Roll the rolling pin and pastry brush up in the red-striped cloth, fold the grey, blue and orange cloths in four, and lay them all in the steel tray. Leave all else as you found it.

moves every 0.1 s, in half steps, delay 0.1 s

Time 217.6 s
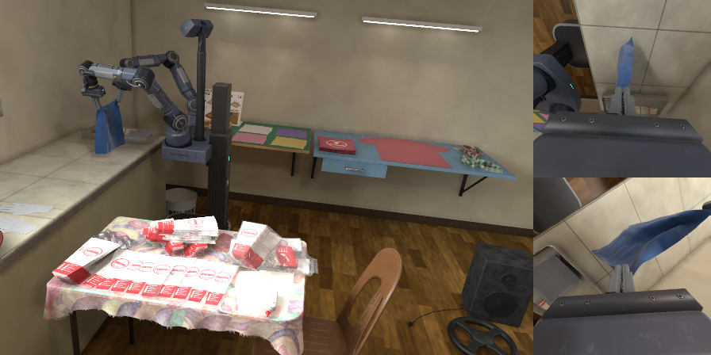C521 R287631859487592463454461420001e348571938 L278631804505594534401500515002e352578770

R502498501508468509500
R502498501508468509500
R503498502509468512500
R503498502507468510500
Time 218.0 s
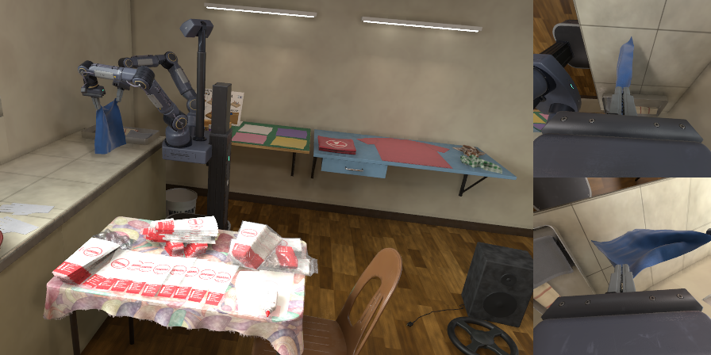C521 R287630859489593466478465409001e346572937 L278631804505594534401500515002e352578770

R503500502508466509500
R502500501508466509500
R502498501507468510500
R503498502507468510500
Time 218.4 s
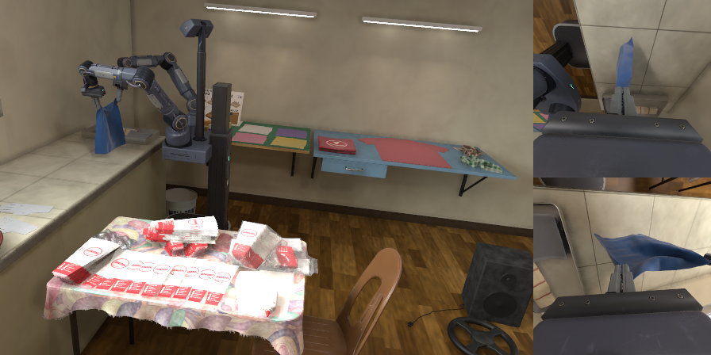C521 R287630859490595469504469405001e344573937 L278631804505594534401500515002e352578771

R503498502510468510500
R502498501510468510500
R502498501507468510500e487510500
R502500504506468509500
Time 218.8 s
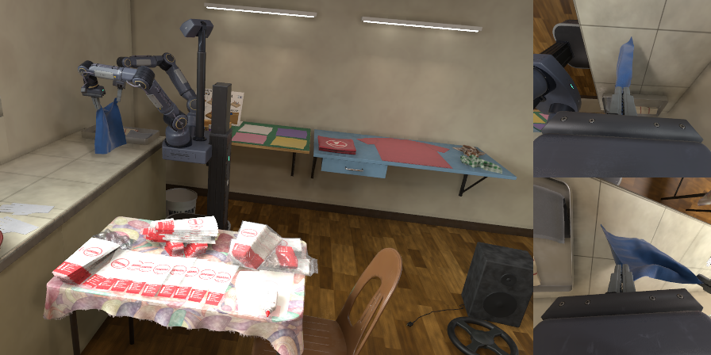C521 R287630859490596473529477407001e342575936 L278631804505594534401500515002e352578771

R502500504506468509500
R502498501503468510500
R503498502501466508500
R503500502501466508500
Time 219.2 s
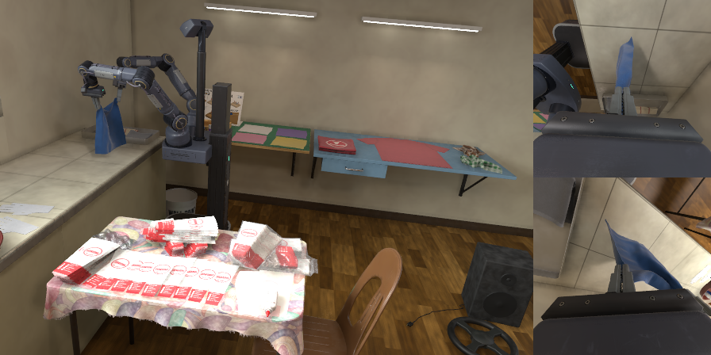C521 R287630859490596473552482417001e341576937 L278630804505594534401500515002e352578771

R503500502501466508500
R503498502501468508500
R502498504501468508500
R502498504501466508500
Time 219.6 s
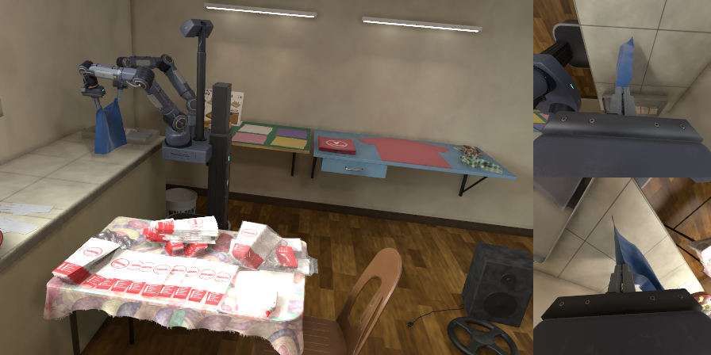C521 R287631859491596472572487432001e340577939 L278630804505594534401500515002e352578771

R502498504501466508500
R503498502501468508500
R503498502501466508500e487514508
R502500504501466508500
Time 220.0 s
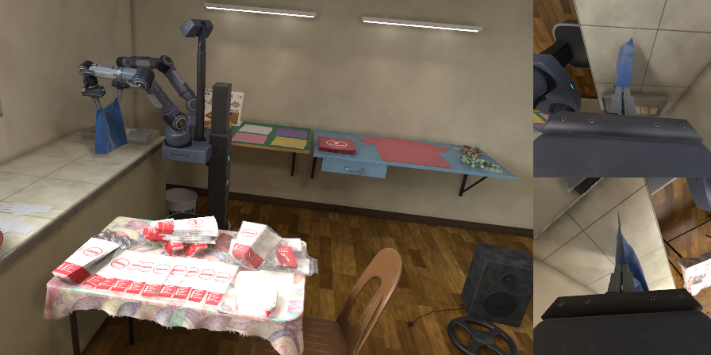C521 R287630860493595471588492453001e338579940 L278630804505594534401500515002e352578771

R502500504501468508500
R505498504501468508500
R504498505501468508500
R502498504501468508500
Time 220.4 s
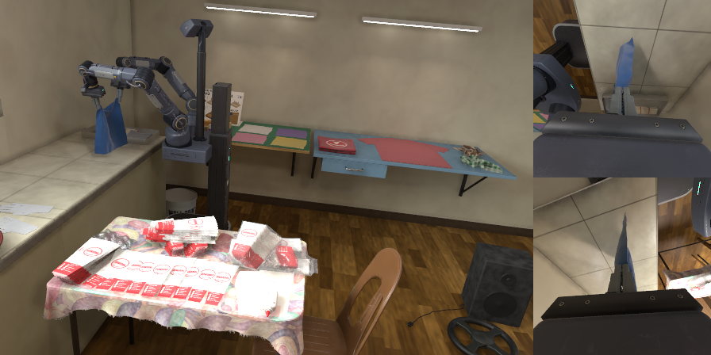C521 R287630860494595470597498475001e336581942 L278630804505594534401500515002e352578770

R502500504501480506500
hold
hold
hold
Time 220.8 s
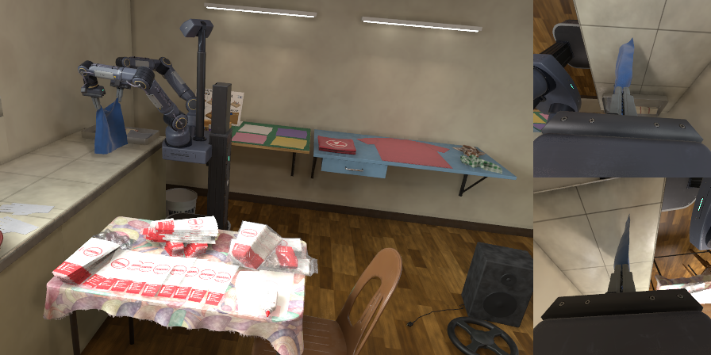C521 R287631861494595470599501484001e336582942 L278630804505594534401500515002e352578771

hold
hold
hold
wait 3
R535498474500508500500 L504500481500510500500
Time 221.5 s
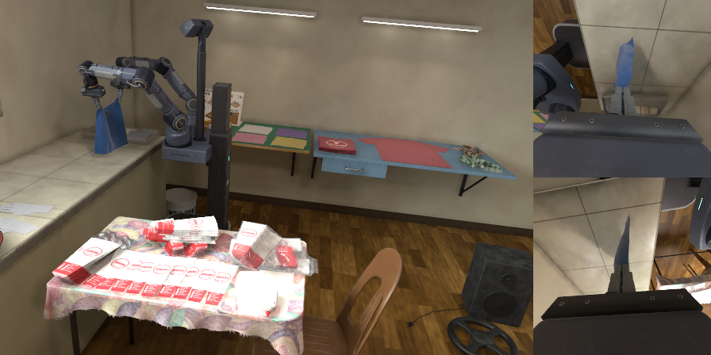C521 R287631861494595470599501484001e336582942 L278630804505594534401500515002e352578771

R567500448500516500500 L506500462499520502500
R576502439500520500500e518476476 L505502456497522500500
R571504446498522499500e516480475 L505504461497522500500
R559506455498522499500e515480474 L501508468497522500500
